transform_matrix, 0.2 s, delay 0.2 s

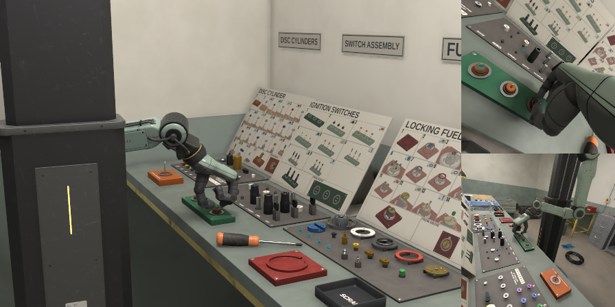R 14 -393 850, 0 0 -100, 9 -100 0, 5, tips 22 39 129, 24 74 131, 8 52 87, -14 49 77. Base. Camera -1456 63 1347, 92 -31 -22, -32 -95 -1
matrix: 0.996 0.092 0.000 0.014 0.092 -0.996 0.004 -0.393 0.001 -0.004 -1.000 0.850; gripper: 0.005; thumb: 0.022 0.039 0.129; index: 0.024 0.074 0.131; middle: 0.008 0.052 0.087; ring: -0.014 0.049 0.077
base: 0.000 0.000 0.000

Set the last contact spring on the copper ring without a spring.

matrix: 0.994 0.109 0.000 0.015 0.109 -0.994 0.005 -0.394 0.001 -0.004 -1.000 0.862; middle: 0.007 0.052 0.090; ring: -0.014 0.049 0.079
base: 0.000 0.000 -0.001
